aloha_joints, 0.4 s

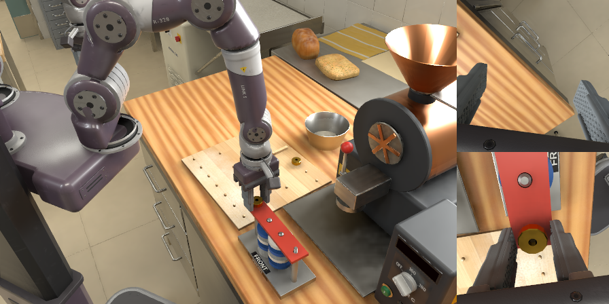R joints 65 27 42 103 -1 8 -122, 189 -463 144, -1 1 -100, -85 53 1, 37. L joints -18 7 18 124 0 31 18, 335 100 316, 0 0 -100, 0 100 0, 94. Torso joints 929. Base. Camera -426 -744 847, 68 38 -63, 44 -89 -7
[-0.309, 0.127, 0.311, 2.162, 0.000, 0.542, 0.308, 1.00, 1.129, 0.472, 0.739, 1.795, -0.017, 0.146, -2.125, 0.40, 0.929, 0.000, 0.000, 0.000]

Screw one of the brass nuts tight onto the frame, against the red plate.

[-0.310, 0.128, 0.311, 2.162, 0.000, 0.543, 0.310, 1.00, 1.131, 0.478, 0.729, 1.799, 0.002, 0.146, -2.444, 0.40, 0.929, 0.000, 0.000, 0.000]
